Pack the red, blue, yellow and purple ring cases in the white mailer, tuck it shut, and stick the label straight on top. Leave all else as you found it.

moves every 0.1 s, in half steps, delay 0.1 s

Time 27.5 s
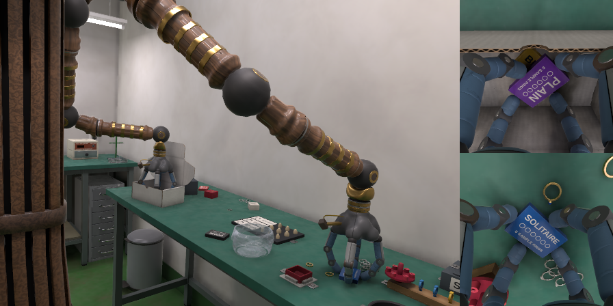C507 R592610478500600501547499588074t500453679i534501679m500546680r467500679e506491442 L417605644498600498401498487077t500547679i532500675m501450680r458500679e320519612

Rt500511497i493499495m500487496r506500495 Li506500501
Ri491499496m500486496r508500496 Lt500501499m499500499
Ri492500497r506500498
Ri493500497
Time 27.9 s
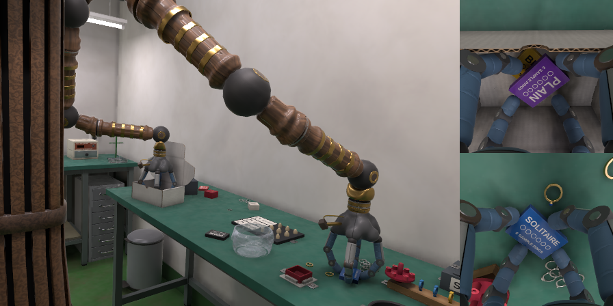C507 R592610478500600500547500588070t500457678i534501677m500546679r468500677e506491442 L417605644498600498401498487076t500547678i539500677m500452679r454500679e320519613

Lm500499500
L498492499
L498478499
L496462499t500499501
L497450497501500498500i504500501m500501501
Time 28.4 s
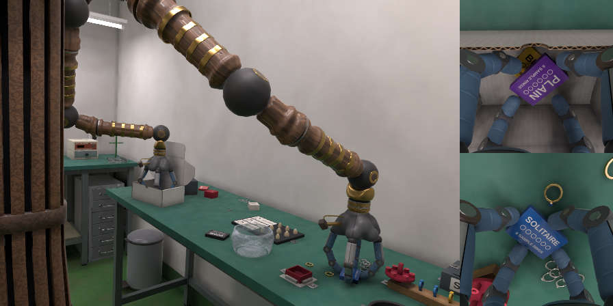C507 R592610478500600500547500588070t500457678i534501677m500546679r468500677e506491442 L417602644498600498401498487078t500548678i539500677m500451679r453500679e319518613

L495446496501500496500i506500501m500502500
Ri494501498m499486496r505501498 L493448495503500497500i506500502
L493462495i505500502
L497484497i503500501
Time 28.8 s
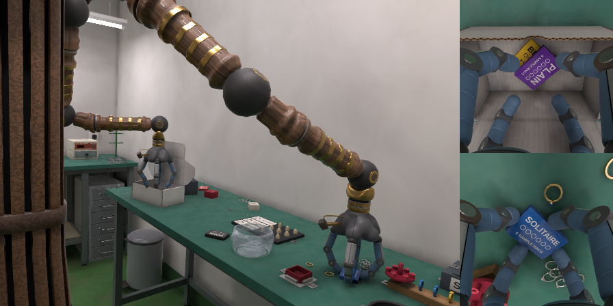C507 R592610478500600500547500588069t500457678i534501677m500546679r468500677e506491442 L416591643500600500401500487075t500547679i544500678m500452679r453500679e316517613

L498496499500500500500
hold
hold
R496482499 L486490499
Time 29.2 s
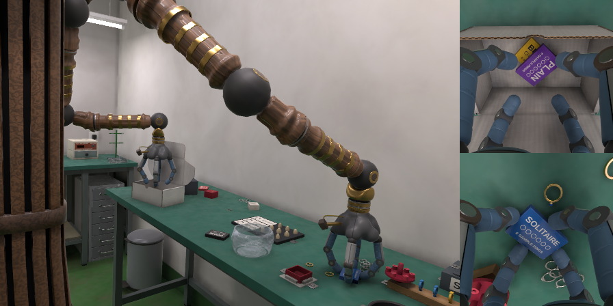C507 R592610478500600500547500588069t500457678i534501677m500546679r468500677e506491442 L416590643500600500401500487075t500547679i546500679m500453679r453500679e316517613

R496458499 L477476493e479490504
R496428499 L474464474e473490502
R494408498e501472449 L476460452e477494493
R484400498t500508497i494502497r505502498e497470443 L494468435e494504487
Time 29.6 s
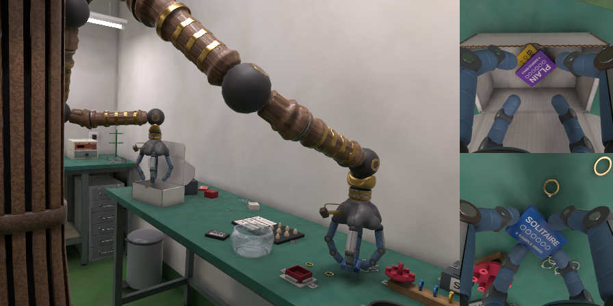C507 R592597478500600500547500588069t500457678i534501677m500546679r468500677e505487432 L412583637500600501401501487075t500547679i546500679m500453679r453500679e309515612

R476404495e492474445 L514482428e514510486
R475428497e490482460 L519490441
R479452498e493488474 L513494462
R485476500 L505498483
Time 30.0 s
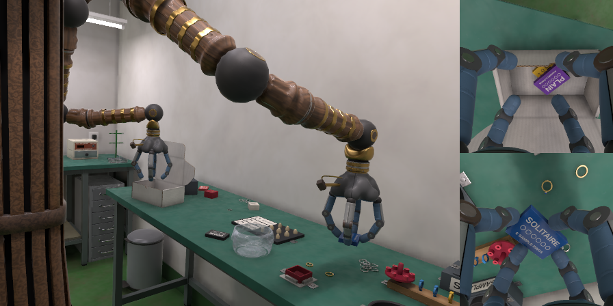C507 R587581477501600500547500588069t500457678i533502677m499546679r468501677e502483422 L415580624500600501401500487075t500547679i546500679m500453679r453500679e311517610

hold
hold
Ri495501498m501485495
hold
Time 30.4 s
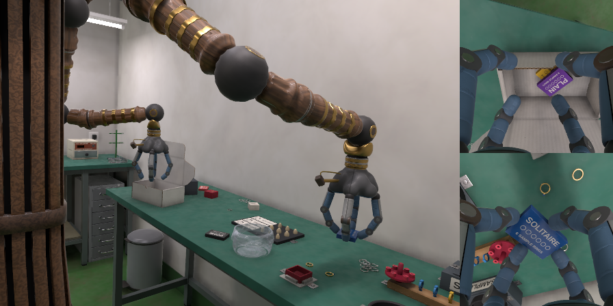C507 R587580477500600500547500588069t500457678i533502677m500546679r468501677e502483421 L415580624500600500401500487075t500547679i546500679m500453679r453500679e312517610

hold
R497496503r504502498
hold
R495498502
hold
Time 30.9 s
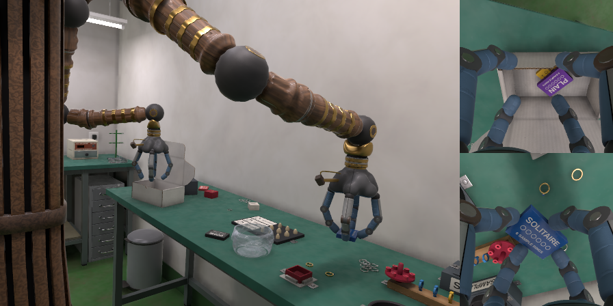C507 R587580477500600500547500588069t500457678i533502677m500546679r468501677e502483421 L415580624500600500401500487075t500547679i546500679m500453679r453500679e312517610

hold
hold
B501503503
B503510513
B506521526
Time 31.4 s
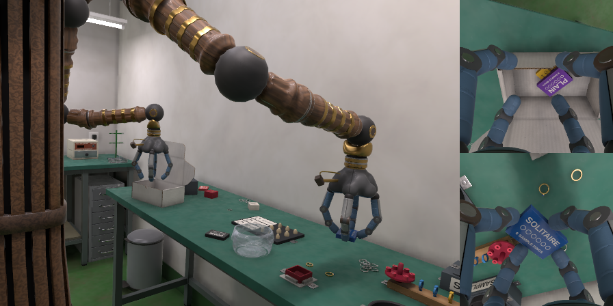C507 R587580479500600500546500589069t500457678i533502677m500546679r468501677e503483425 L414580624500600500401500486075t500547679i546500679m500453679r453500679e309517611

B508533539
B509543551
B511551561
B512556567
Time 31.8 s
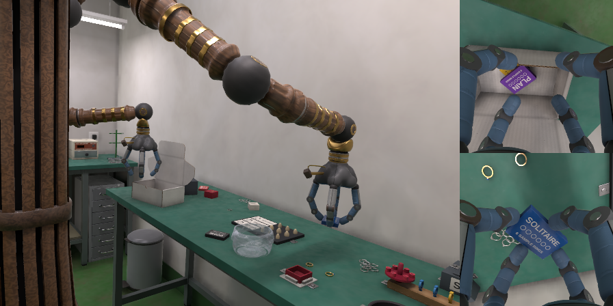C507 R581580523499600500534500594069t500457678i533502677m500546679r468501677e505483462 L390580644500600500404500473075t500547679i546500679m500453679r453500679e285517616

B512559571
B511559573
B511558571
B511555567
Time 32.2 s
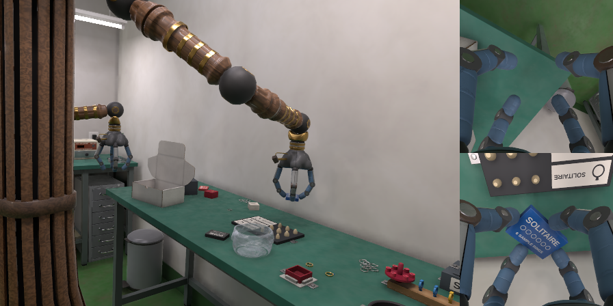C507 R558580591500600499513501599069t500457678i533502677m500546679r468501677e497483515 L346580668500600500412500453075t500547679i546500679m500453679r453500679e250517618

B510549560
B509541551
B508532540
R504500495 B506522527
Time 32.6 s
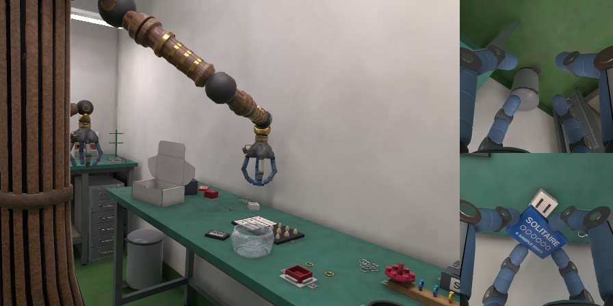C507 R530579641500600499495501600069t500457678i533502677m500546679r468502677e485483552 L307580680501600500421500438075t500547679i546500679m500453679r453500679e224517614

B502510513
hold
Rt500509497i495501499r504500499
hold
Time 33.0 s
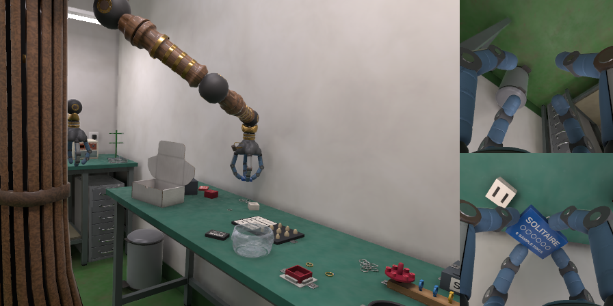C507 R524580650500600499492501600069t500457678i533502677m500546679r468502677e483483557 L300580680500600500424500435075t500547679i546500679m500453679r453500679e221517613

hold
hold
hold
hold
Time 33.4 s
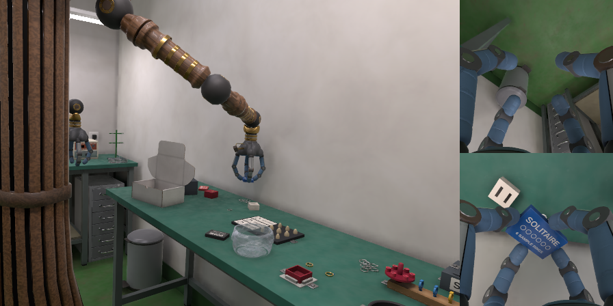C507 R524580650500600500492500600069t500457678i534502678m500546679r468501677e483483557 L300580681500600500424500435075t500547679i546500679m500453679r453500679e221517613

hold
hold
R489498489
R476498480
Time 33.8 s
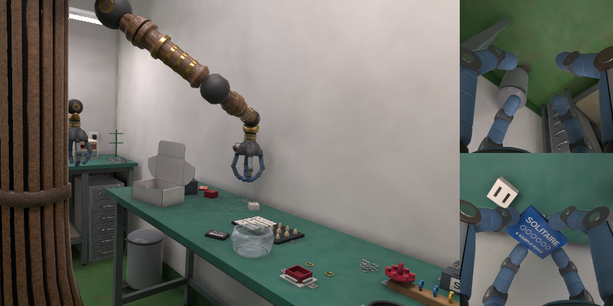C507 R524580649500600500492500600069t500457678i534502678m500546679r468501677e483483556 L300580680500600500424500435075t500547679i546500679m500453679r453500679e221517613

R455498461
R437498442500498500500
R422498426e474520414
R411498415e467518405
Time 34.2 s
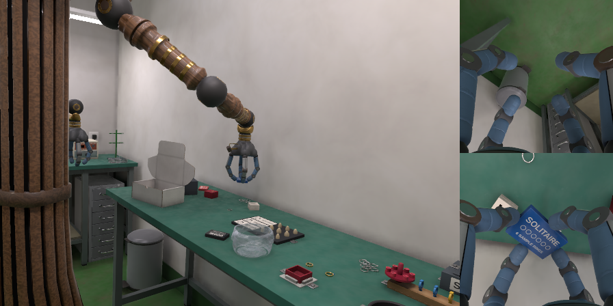C507 R513580640500600500491500600069t500457678i534502678m500546679r468501677e478488540 L300580681500600500424500435075t500547679i546500679m500453679r453500679e221517613

R406498413e459520404
R406500413499498502500e462508407
R407500414e494464413
R407500415499498502500e530418426
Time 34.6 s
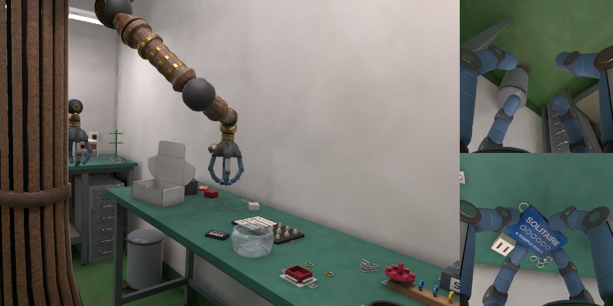C507 R495580623501600501490499600069t500457678i534502678m500546679r468501677e471490523 L300580680500600500424500435075t500547679i546500679m500453679r453500679e221517613

R402500418e548396446
R394500425497498503500e554394472
R386500446e558404510
R379502473499498504500e562422550
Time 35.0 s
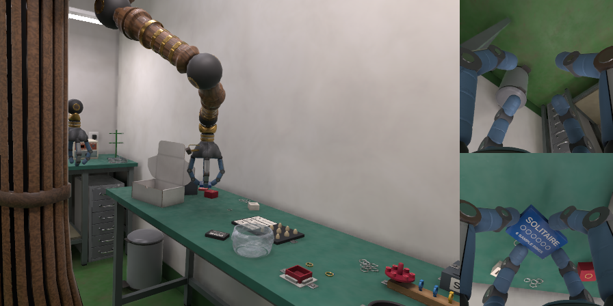C507 R470580605501600500489500599069t500457678i534502678m500546679r468501677e481466511 L300580680500600500424500435075t500547679i546500679m500453679r453500679e221517613

R379502508e546470574
R384500538499498502500e518528578
R391500562
R401500575499498502500
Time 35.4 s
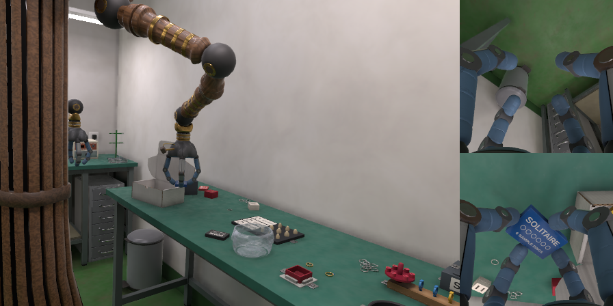C507 R445581610501600500488500599069t500457678i534502678m500546679r468501677e486469527 L300580681500600500424500435075t500547679i546500679m500453679r453500679e221517613

R406502583
R409504587499498502500
R420506587
R433508581
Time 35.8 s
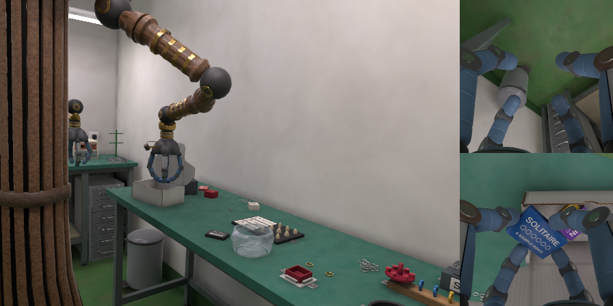C507 R425582629499600499487501599069t500457678i534502678m500546679r468501677e482484550 L300580681500600500424500435075t500547679i546500679m500453679r453500679e221517613

R453508563e461554555
R471506540e467542530
R484502517e483520515
hold
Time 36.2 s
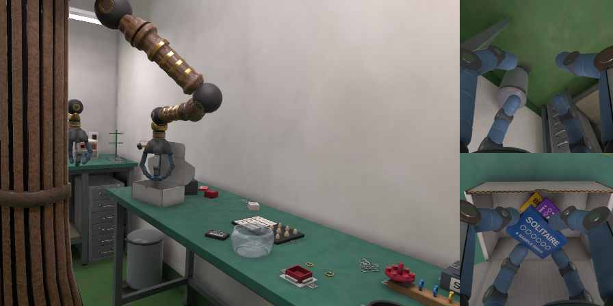C507 R416584641499600499487501599069t500457678i534502678m500546679r468501677e476493559 L300580681500600500424500436075t500547679i546500679m500453679r453500679e221517613

R501498498503500499500
hold
hold
hold
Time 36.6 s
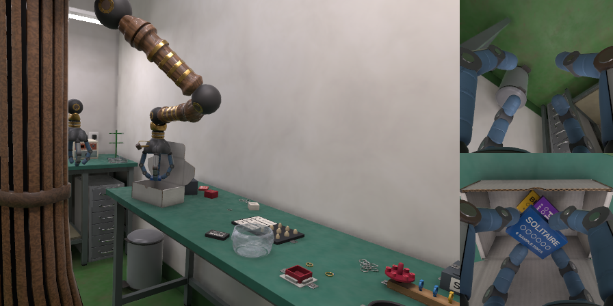C507 R416584642500600500487500599069t500457678i534502678m500546679r468501677e476493559 L300580681500600500424500435075t500547679i546500679m500453679r453500679e221517613

hold
R501516503
R504536506500498500500
R504552506
R503558503
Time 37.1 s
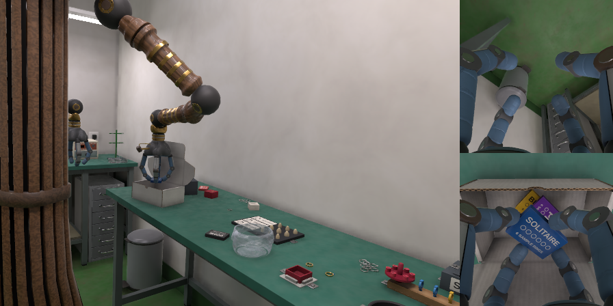C507 R417589643500600500486500599069t500457678i534502678m500546679r468501677e474495560 L300580681500600500424500435075t500547679i546500679m500453679r453500679e221517613

R502552501
R500540500
R500530500
R500522500
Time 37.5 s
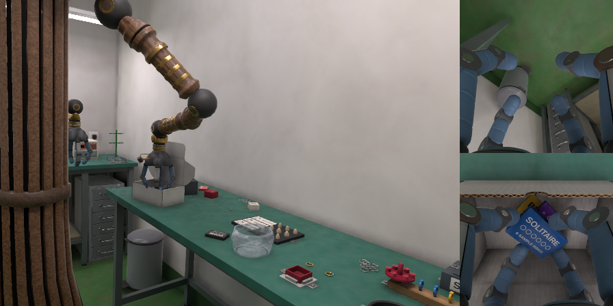C507 R417600643500600500486500599069t500457678i534502678m500546679r468501677e471498561 L300580681500600500424500435075t500547679i546500679m500453679r453500679e221517613

R498512499
Ri495502498
hold
hold
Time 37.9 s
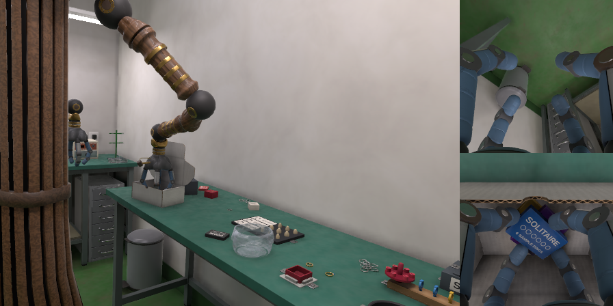C507 R417603644500600500486500599069t500457678i534502678m500546679r468501677e471498561 L300580681500600500424500435075t500547679i546500679m500453679r453500679e221517613

R501498498t500504499i497501499m500492498r502500500
R501500498t500499500i500499500m500499500r501500500
Ri501500500m500501500r499500500
Rt500499500i502500500m500502500r498500500
Rt500499500i502500500m500502500r497500500
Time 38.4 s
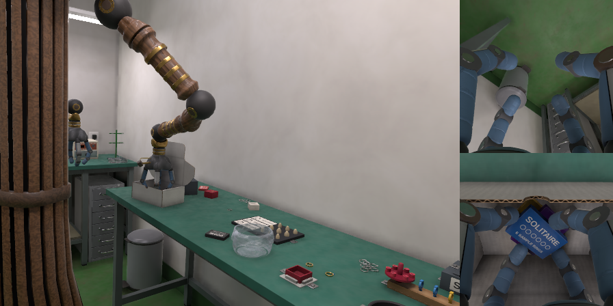C507 R417603644500600500486500599073t500455678i535502678m500548679r467501678e471498561 L300580681500600500424500435075t500547679i546500679m500453679r453500679e221517613

Rt500498500i503500500m500502500r497500500
Rt500497500m500502500
Rt500498499i506500500m500501499r494500500
Rt500501500i509499501m500499500r491499501
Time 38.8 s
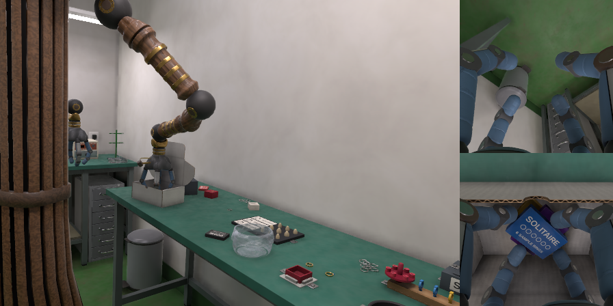C507 R417603644500600500486500599078t500452678i538502678m500550679r463501678e471498561 L300580681500600500424500435075t500547679i546500679m500453679r453500679e221517613

Rt500501500m500497500r491499501
Ri505499501
hold
hold
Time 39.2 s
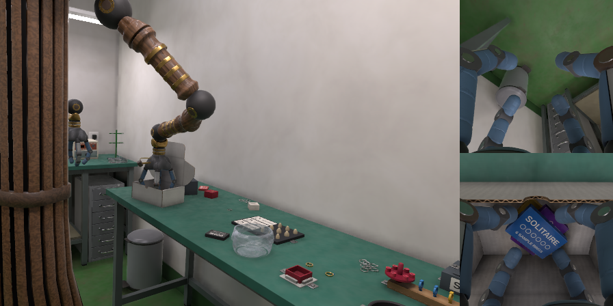C507 R417603644500600500486500599074t500453678i546501679m500548679r454500678e471498561 L300580681500600500424500435075t500547679i546500679m500453679r453500679e221517613

Ri501499500
R499492497
R499482497
R499468497
R497458497
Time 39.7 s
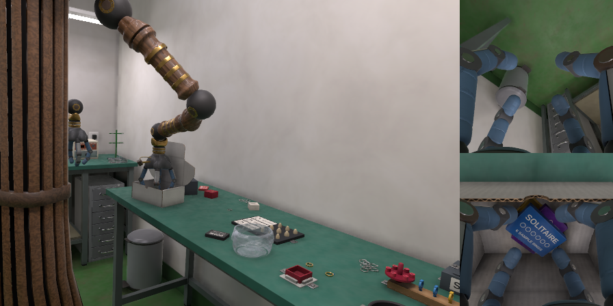C507 R417600643500600500486500599074t500453678i547500679m500547679r454500678e472497560 L300580681500600500424500435075t500547679i546500679m500453679r453500679e221517613

R496454494r499500501
R496456494
R498468495r499500500
hold
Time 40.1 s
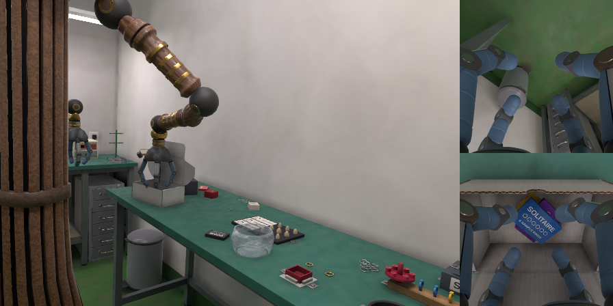C507 R417591643500600500486500599074t500453678i547500679m500547679r453500679e474494559 L300580681500600500424500435075t500547679i546500679m500453679r453500679e221517613

hold
hold
hold
hold
R500484483t500496501i503500500m500503500r497500500
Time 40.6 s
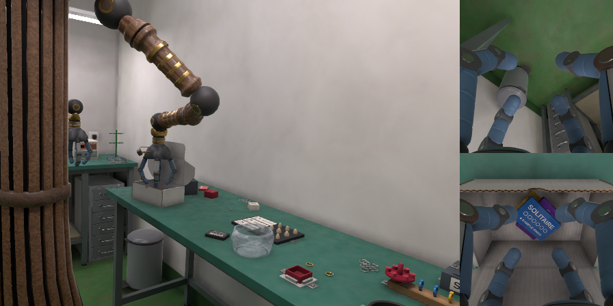C507 R417590643500600500486500599074t500453678i547500679m500547679r453500679e474494559 L300580681500600500424500435075t500547679i546500679m500453679r453500679e221517613

R507470466t500491501i509500500m500508500r491500500
R526466446t500491500i509500500m500509500
R546468428500502500500m500506500
R568478417500504500500
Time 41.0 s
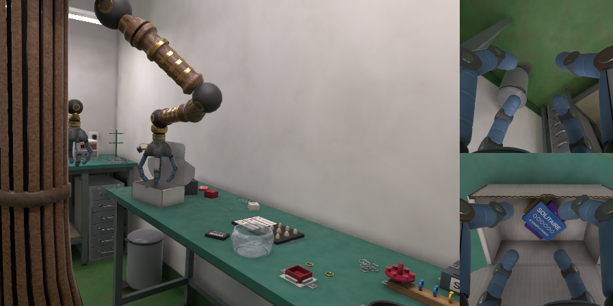C507 R420584634500600500486500599090t500445679i554500679m500555679r445500679e479487548 L300580681500600500424500435075t500547679i546500679m500453679r453500679e221517613

R584490413
R591496413498504499500
R592494416498504499500
R595494424500504500500
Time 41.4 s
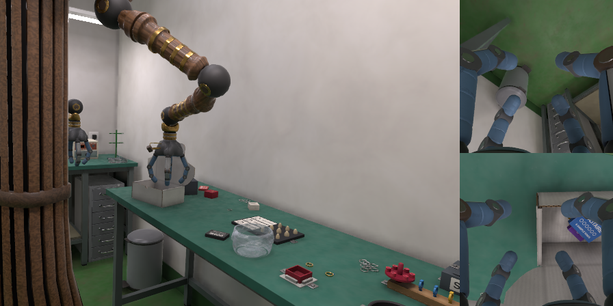C507 R439582615500600500489500599092t500444679i556500679m500556679r444500679e484472526 L300580680500600500424500435075t500547679i546500679m500453679r453500679e221517613

R602496438499504502500
R612498463498504499500
R618496491498504499500
R613498524500504500500
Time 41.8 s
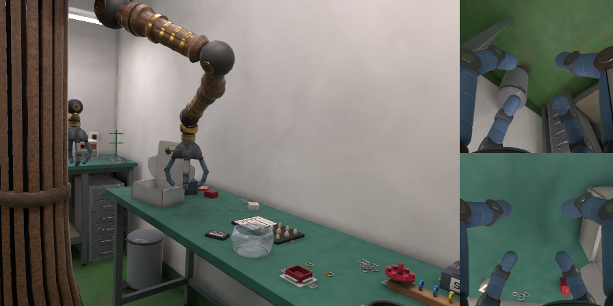C507 R459581604500600500491500600092t500444679i556500679m500556679r444500679e486461516 L300580680500600500424500435075t500547679i546500679m500453679r453500679e221517613

R607498551500504500500
R591498575
R571496593501504498500
R542498610
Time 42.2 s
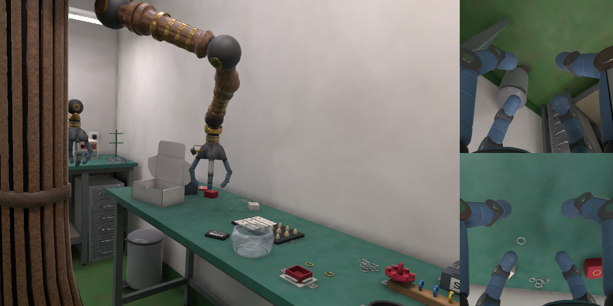C507 R485581616499600500494500600092t500444679i556500679m500556679r444500679e492458530 L301580681500600500424500435075t500547679i546500679m500453679r453500679e221517613

R518498617501504498500e513520607
R493498620501504498500
R476498620501504496500
R463500619501504498500
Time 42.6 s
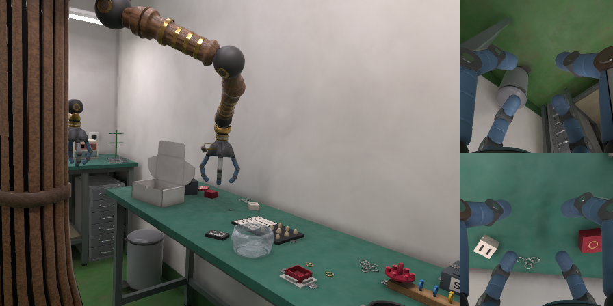C507 R489582642499600500498500600092t500444679i556500679m500556679r444500679e494463553 L300580681500600500424500436075t500547679i546500679m500453679r453500679e221517613

R460500617501504498500e487522613
R460500616501504498500e482516616
R460498616503504499500e474516613
R460500617503504499500e466516611
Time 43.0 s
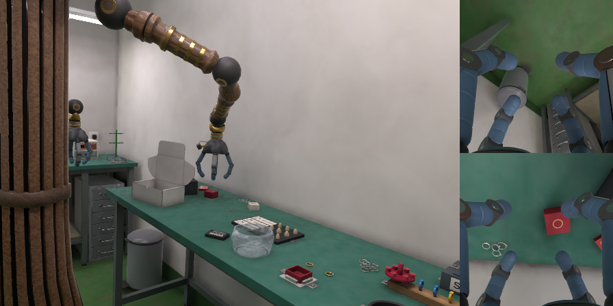C507 R481582669499600499501501600092t500444679i556500679m500556679r444500679e490467578 L300580681500600500424500435075t500547679i546500679m500453679r453500679e221517613

R460500616e460512616
R460502616503502499500e451512616
R461508614503504499500e441514614
R466524603e433518609
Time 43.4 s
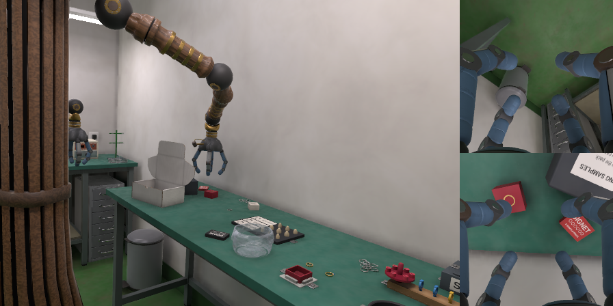C507 R473583695499600499504501600092t500444679i556500679m500556679r444500679e480469604 L300580681500600500424500435075t500547679i546500679m500453679r453500679e221517613

R471534588503502497500
R479534563503502497500
R487526538503502499500
R496512516
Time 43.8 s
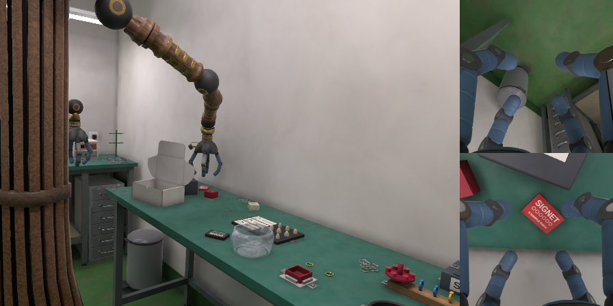C507 R468590713500600499506501600092t500444679i556500679m500556679r444500679e467473620 L300580681500600500424500435075t500547679i546500679m500453679r453500679e221517613

hold
R501498496
hold
R501500498
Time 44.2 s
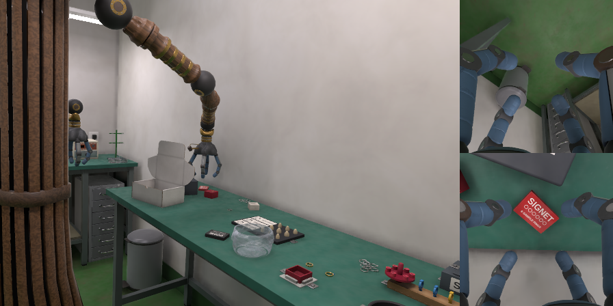C507 R468591714500600500506500600092t500444679i556500679m500556679r444500679e466474620 L300580680500600500424500435075t500547679i546500679m500453679r453500679e221517613

R503516499
R503534499
R503548499
R504554500501500498500
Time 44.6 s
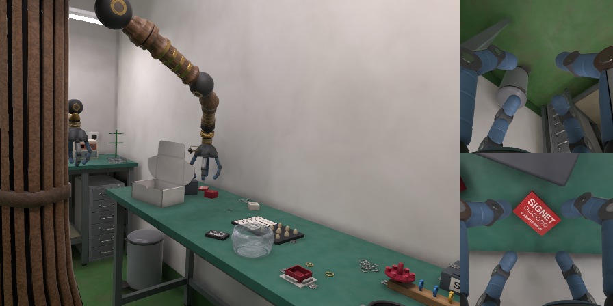C507 R468597715499600500506500600092t500444679i556500679m500556679r444500679e462478623 L300580681500600500424500435075t500547679i546500679m500453679r453500679e221517613

R503552499
R499544497
R499532497
R499522497
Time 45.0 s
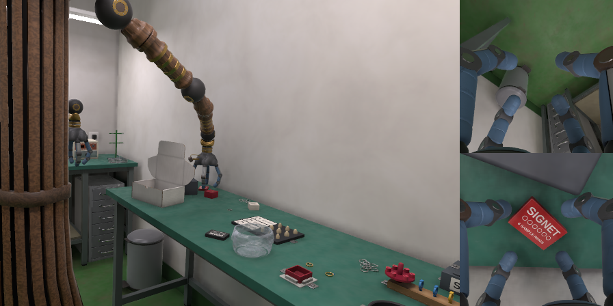C507 R469608715500600500506500600092t500444679i556500679m500556679r444500679e453483627 L300580681500600500424500435075t500547679i546500679m500453679r453500679e221517613

R499510497
hold
hold
Rm501501500
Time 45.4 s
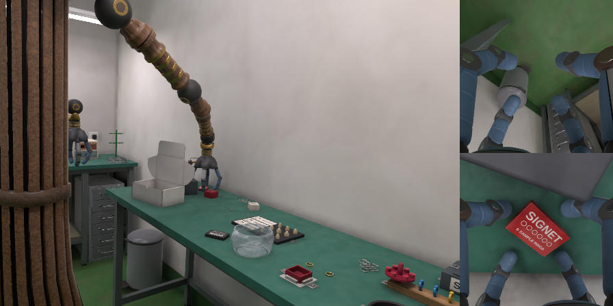C507 R469610715500600500506500600092t500444679i556500679m500555679r444500679e451483628 L300580681500600500424500435075t500547679i546500679m500453679r453500679e221517613

Rt500502500i498501500m501497500r502500500
Rt500508500i492500500m500492500r508500500
Rt500511500i488501500m500488500r512500500
Rt500511500i488501500m500488500r512500500
Rt500511500i487501500m500488500r512500500
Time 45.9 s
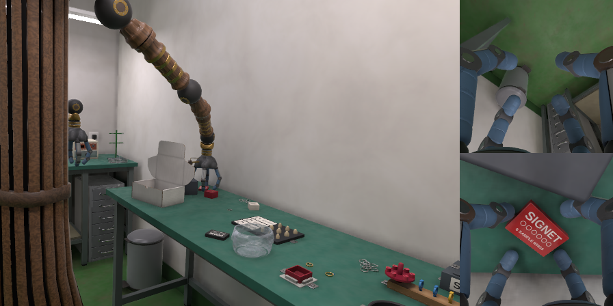C507 R469610715500600500506500600075t500453679i552500679m500547679r451500679e451483628 L300580681500600500424500435075t500547679i546500679m500453679r453500679e221517613

Rt500499500i487500500m500500499r512500500
Ri487500500r512500500
Ri487500500m500500499r512500500
Rt500503499i498500499m500497499r500500499
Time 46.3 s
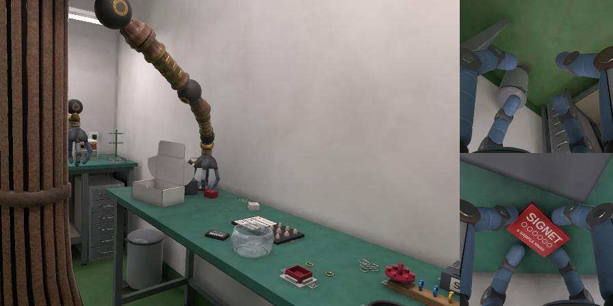C507 R468610715500600500506500600074t500453679i540500680m500546679r465500679e451483628 L300580681500600500424500435075t500547679i546500679m500453679r453500679e221517613

Rt500507499i494500497m500493499r502500498
Rt500509498i491500495m500488497r505500496
Rt500509497i488500495m500487496r508500496
Ri490500496
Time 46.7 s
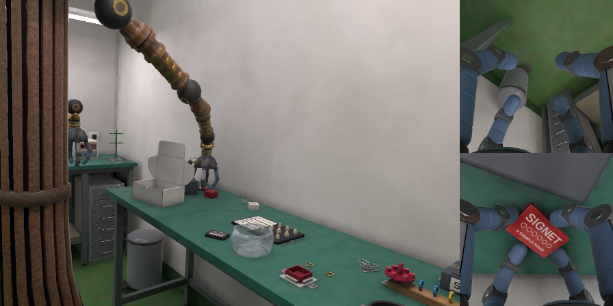C507 R468610715500600500506500600070t500455679i537500678m500545678r470500676e451483628 L300580681500600500424500435075t500547679i546500679m500453679r453500679e221517613

Rr503500498
Ri491500497
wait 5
R501482496e511488500 L490498492
R501460496e533478492 L478498485
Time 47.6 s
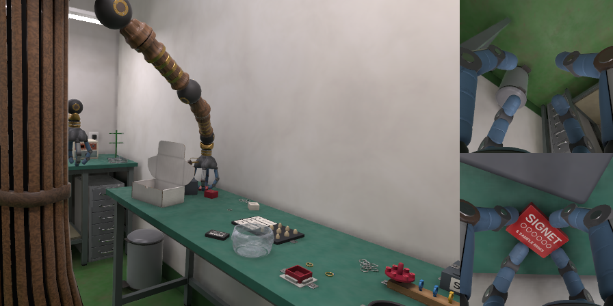C507 R469610715500600500506500600069t500455678i536500678m499544678r470500676e453482627 L300580680500600500424500436075t500547679i546500679m500453679r453500679e220517612

R501432496i493500497m502487496r503501499e551466480 L463498474
R498412495e557460475 L450498463
R498400495e554454478 L445498461
R498402495e545456485 L448500464
